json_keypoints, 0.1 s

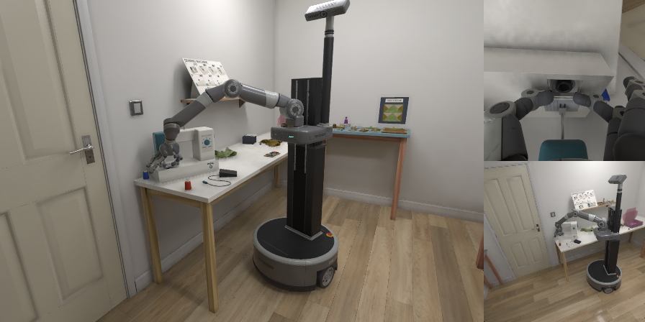R 700 -423 84, -1 -41 -91, 99 -11 4, 32, tips 0 -30 158, 30 110 168, 0 25 160, -30 111 167. Base. Camera 1325 1055 533, -61 -75 -27, -77 64 -3
{"arm": {"points": [701.9, -373.4, 193.3, 674.7, -420.0, 83.0, 726.1, -425.6, 84.9], "thumb": [0.0, -30.2, 158.2], "index": [30.3, 109.8, 167.8], "middle": [0.0, 24.8, 160.1], "ring": [-30.3, 110.6, 167.5]}, "base": [0.0, 0.0, 0.000]}

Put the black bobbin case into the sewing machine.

{"arm": {"points": [685.9, -365.7, 219.9, 658.5, -412.1, 109.4, 712.0, -417.2, 111.4], "thumb": [0.0, -30.4, 158.6], "index": [30.3, 114.3, 164.8], "middle": [0.0, 25.4, 160.0], "ring": [-30.3, 114.6, 164.5]}}
